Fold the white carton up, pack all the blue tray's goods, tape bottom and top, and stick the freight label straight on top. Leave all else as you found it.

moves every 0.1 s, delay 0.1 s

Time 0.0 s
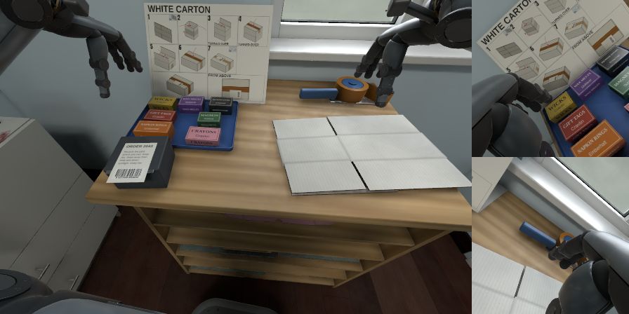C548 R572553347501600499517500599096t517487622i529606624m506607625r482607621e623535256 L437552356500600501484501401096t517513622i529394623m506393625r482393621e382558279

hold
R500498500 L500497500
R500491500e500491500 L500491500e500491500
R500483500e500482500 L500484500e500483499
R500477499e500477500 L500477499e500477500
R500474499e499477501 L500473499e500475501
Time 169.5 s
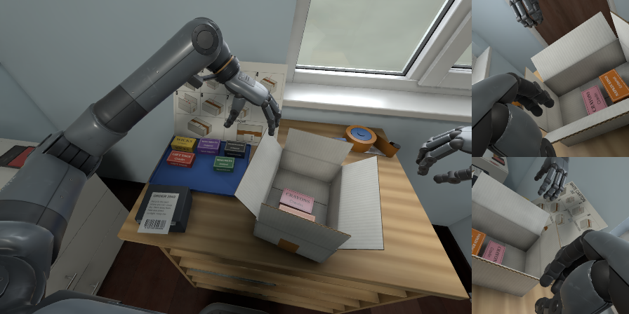C548 R601582311487598512427483567014t517532623i525561625m506562624r486562621e621585217 L506583354504600499401504515096t517517619i528402624m506402625r483401621e416572311

L473530517500497500500t500505498i500502501m500501500
L480540512500498500500t500500501i499508502m500504500
L485546508t500489504i499514502m500507500
L488548505t500485505i499513501m500507500
L489545503t500498501i501492499m500496500
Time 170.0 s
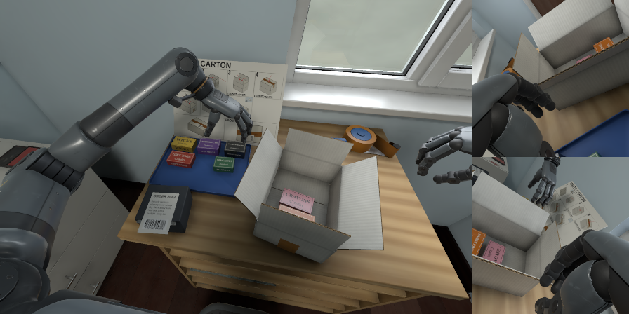C548 R601582311487598512427483567014t517532623i525561625m506562624r486562621e621586217 L493606362504600499401504511082t517510623i527415626m506408625r483402621e411580304

L492534502t500497501
L496521502t500497501
L498510501
Lt500497500
hold
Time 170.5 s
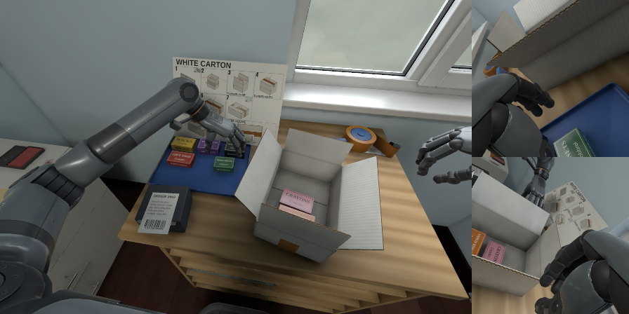C548 R601582311487598512427483567014t517532623i525561625m506562624r486562621e621585217 L491617363503600499401503511088t517506624i528402625m506402625r483402621e410584302

hold
L500504500
L500509500
L500517500
L500523500
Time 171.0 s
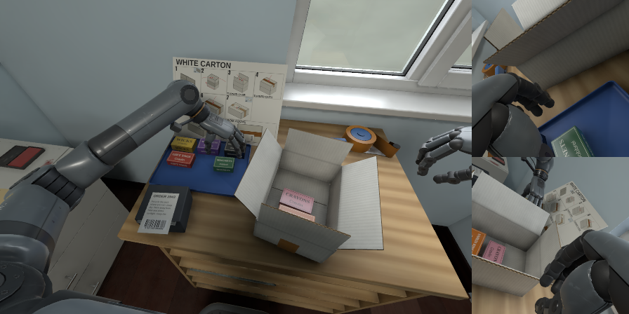C548 R601582311487598512427483567014t517532623i525561625m506562624r486562621e621585217 L491619363503600499401503511087t517505623i528402625m506402625r483402621e410585301

L499526500501499500500
L499527500
L500523500
L500517499
L500512500
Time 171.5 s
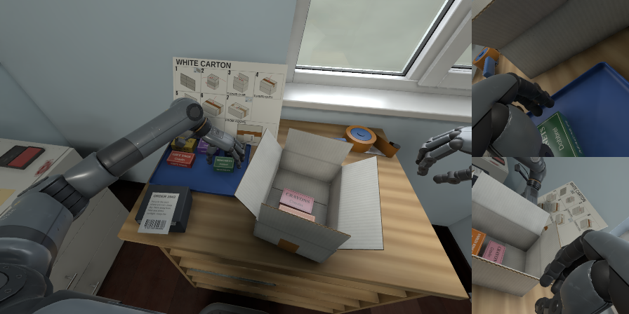C548 R601582311487598512427483567014t517532623i525561625m506562624r486562621e621585217 L491633363503600500401503510087t517505623i528402625m506402625r483402621e411590299

L500507500
hold
hold
L500500500t500496500i500502500m500503500r500503500
Lt500491500i499507500m500508500r501508500
Lt500487500i499510500m500512500r501512500
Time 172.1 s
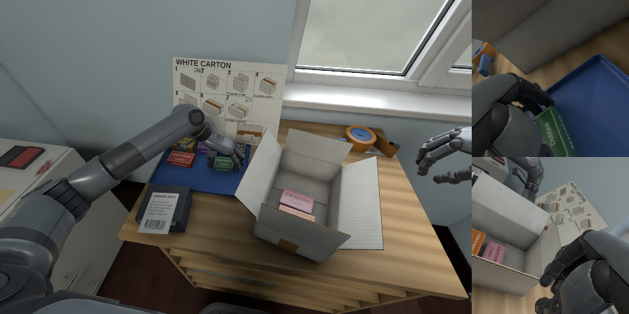C548 R601582311487598512427483567014t517532623i525561625m506562624r486562621e621585217 L491635363503600500401503510083t517503623i528403625m506403625r483403621e412590298

Lt500487500i499510499m500512500r501512500
Lt499500500i499510499m500512500r501512500
Lt500498500i500499500m500500499r500499500
Lt500486500i500501500m500500499r500500499
Lt501472499i500507501m500501500r500501500
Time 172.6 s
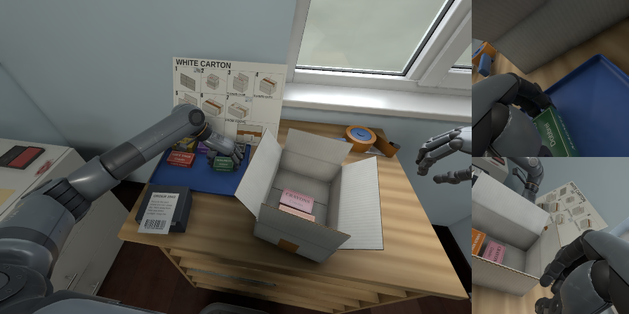C548 R601582311487598512427483567014t517532623i525561625m506562624r486562621e621585217 L491635363503600500401503510068t517498623i527413625m506414624r484414621e411590298

Lt502469497i499514500m500507500r500503500
Lt502472497m500509499r500504500
Lt502472497i499516499m500510499
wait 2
L500495500i499515499
L500487500
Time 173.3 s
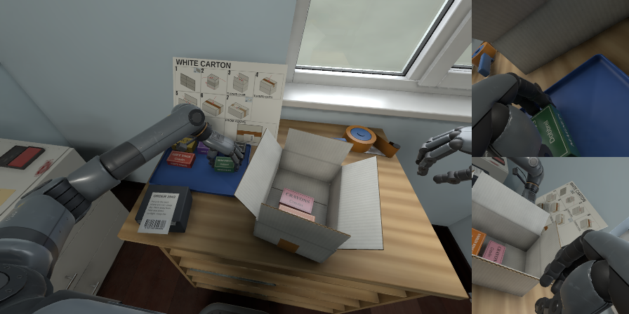C548 R601582311487598512427483567014t517532623i525561625m506562624r486562621e621586217 L491635363503600500401503510064t517494624i527413625m506413625r484413621e411590298

L501474500
L503462499e495485507
L507451497
L510444496
L511441496
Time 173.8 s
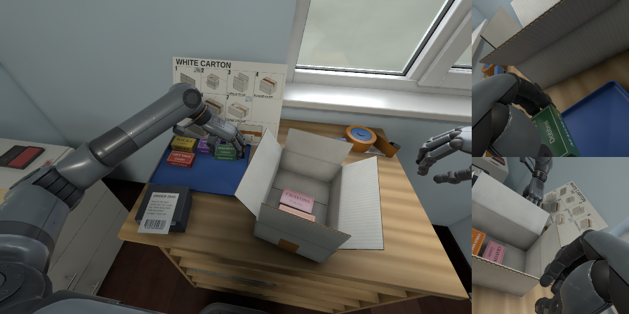C548 R601582311487598512427483567014t517532623i525561625m506562624r486562621e621585217 L493613362503600500401503510064t517494624i527413625m506413625r484413621e410582302

L513442495
L517448493499501500500
L523455491500503500500
L532466490501504500500
L540476487501505500500
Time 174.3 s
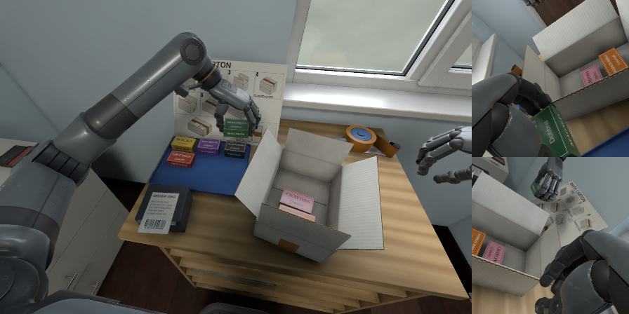C548 R601582311487598512427483567014t517532623i525561625m506562624r486562621e622585217 L505587358503600500401503514064t517494624i527413625m506413625r484413621e417573311

L548486484501507500500
L553493482501508499500
L556498481501508499500
L556501481501509499500
L552504482502508499500e538494508
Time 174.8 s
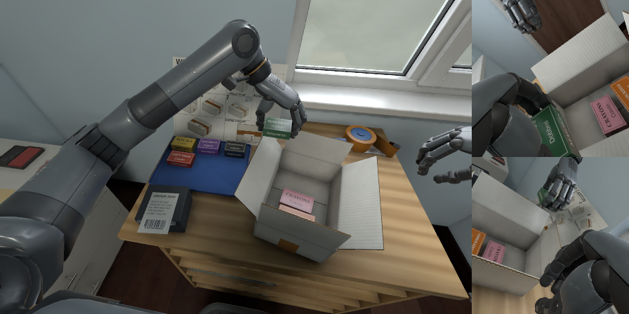C548 R601582311487598512427483567014t517532623i525561625m506562624r486562621e621585217 L536583347504600501405503530064t517494624i527413625m506413625r484413621e438571318

L547509484502507499500
L538517487502506499500
L530525490501505499500
L520534493501503499500
L511541496
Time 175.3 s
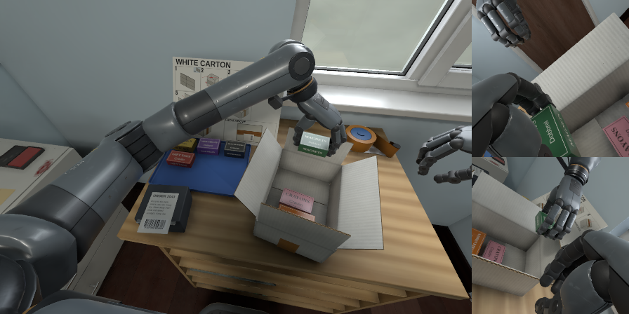C548 R601581311487598512427483567014t517532623i525561625m506562624r486562621e621585217 L553594342504600503408503538064t517494624i527413625m506413625r484413621e452572318

L504547498
L501550499
L499550500
L499548500
L500540499
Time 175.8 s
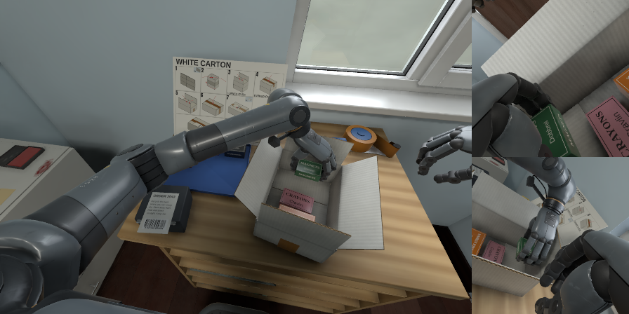C548 R601581311487598512427483567014t517532623i525561625m506562624r486562621e621585217 L554621341505600503408503538064t517494624i527413625m506413625r484413621e452584314

L500532499
L499523500
L499517500
L500510499
L500505499
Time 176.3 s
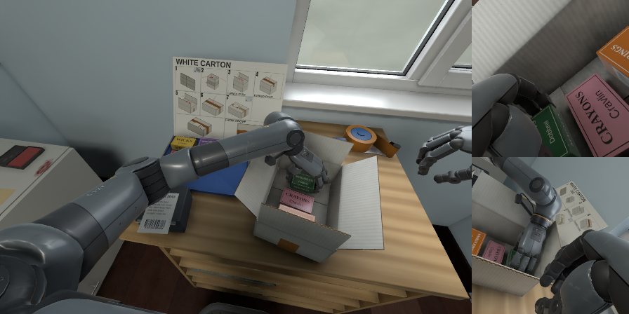C548 R601581311487598512427483567014t517532623i525561625m506562624r486562621e621585217 L554633341505600503408503538064t517494624i527413625m506413625r484413621e452588311

L500502500
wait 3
Lt501486500i499507500m500504500r500502500
Lt501500500i500501500m500501500r500501500
Lt500501500i500499500m500499500r500499500
Lt500501500i500498500m500498500r500498500
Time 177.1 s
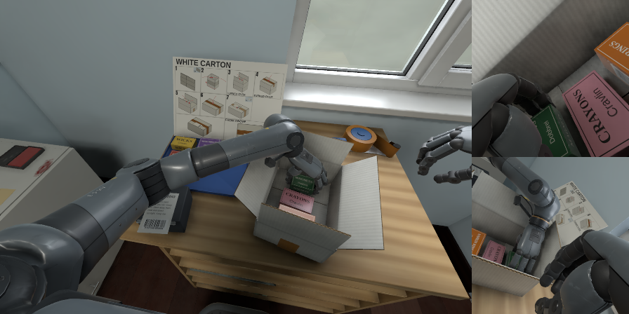C548 R601581311487598512427483567014t517532623i525561625m506562624r486562621e621585217 L554634341505600504408503538067t517496624i527412625m506412625r484413621e452589311

Lt500501500i500497500m500497500r500497500
Lt500502500i500497500m500497500r500497500
Lt500508500i501492500m500492500r499492500
Lt500507500i501494500
Lt500504500
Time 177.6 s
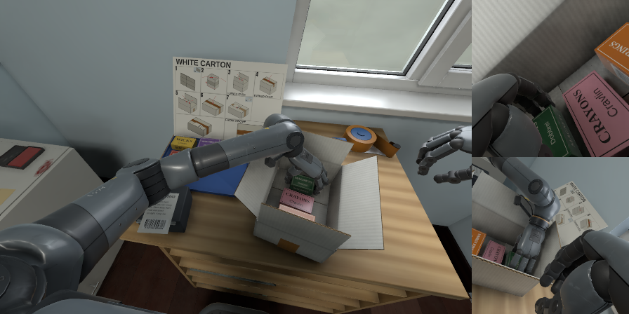C548 R601581311487598512427483567014t517532623i525561625m506562624r486562621e621585217 L554634341505600504408503538080t517502624i528405625m506406625r483406621e452589311

hold
L500496500e499495502
L500489500
L500477500
L499464500500501500500
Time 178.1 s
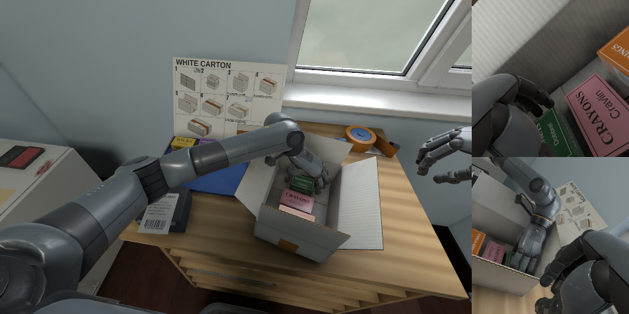C548 R601582311487598512427483567014t517532623i525561625m506562624r486562621e621586217 L554631341505600503408503538084t517503624i528404625m506403625r483403621e452587312

L500452500
L500445500
L499442501
L496443501
L490450503499499500500
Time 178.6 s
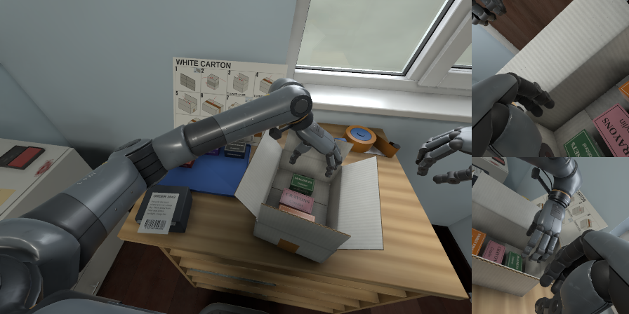C548 R601582311487598512427483567014t517532623i525561625m506562624r486562621e621586217 L553600341505600504408503539084t517503624i528404625m506403625r483403621e452576317

L482457505
L473468507499498500500t500506499i501494500m500494500r499494500
L464476509499497500500t500511497i501489498m500489499r499489499e473491502
L455485512499497501500m500490499r499490499
L448492513499497501500
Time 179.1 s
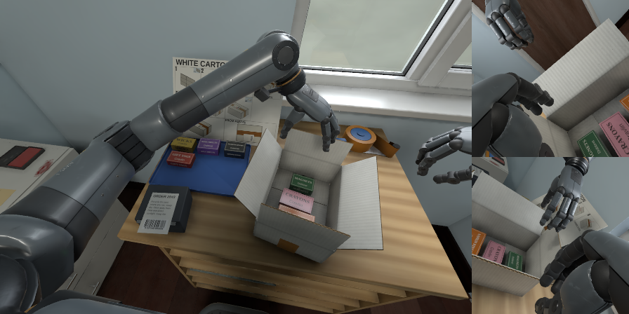C548 R601582311487598512427482567014t517532623i525561625m506562624r486562621e621586217 L540584345505600503407504535096t517511622i529395624m506395624r482395621e440570319

L444496514499497500500
L442498515498497501500t500501500
L441499516498497501500
L442499515499496501500
L442499515499496501500
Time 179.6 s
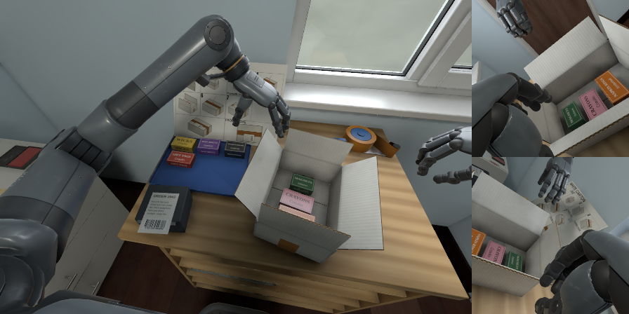C548 R601582311487598512427482567014t517532623i525561625m506562624r486562621e621586217 L509582353504600502405504530096t517515621i529393623m506392624r482392620e419572312

L442499515499497501500
L442500515498497501500
L443502515498496501500
L448506514e477495485
L454513513499498500500
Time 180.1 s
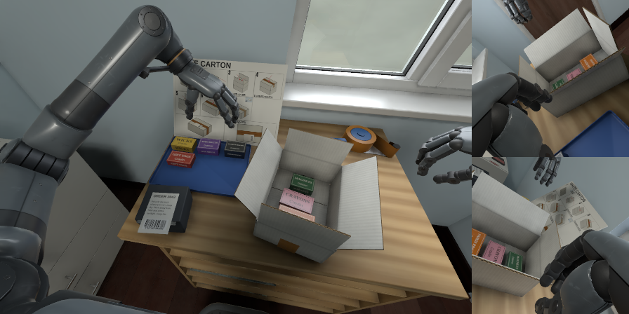C548 R601582311487598512427483567014t517532623i525561625m506562624r486562621e621585217 L475582361504600500403504523096t517515621i529393623m506392624r482392620e404570304

L460521512499498501500
L466530510500498501500
L473537509
L478543508
L482544508
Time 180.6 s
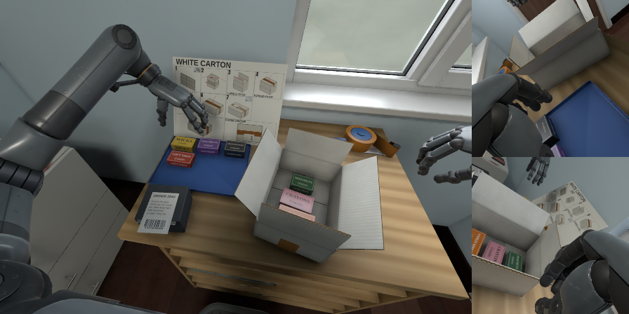C548 R601581311487598512427483567014t517532623i525561625m506562624r486562621e621585217 L459597366503600499402503520096t517515621i529393623m506392624r482392620e399574297

L484544507
L486537505
L490525504
L495513502
hold
